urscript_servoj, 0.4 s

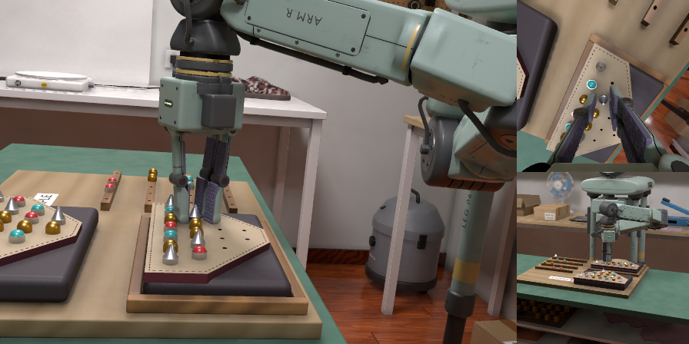R joints -77 105 72 110 69 101 24, 634 141 70, 0 0 -100, -88 -47 0, 22. Torso joints 553. Camera 671 789 258, -16 -96 -21, -99 15 9
servoj([-1.3462, 1.8310, 1.2536, 1.9276, 1.2121, 1.7639, 0.4264])
rq_move(209)
set_torso([0.553])

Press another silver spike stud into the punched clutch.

servoj([-1.3455, 1.8383, 1.2441, 1.9214, 1.2029, 1.7712, 0.4275])
rq_move(217)
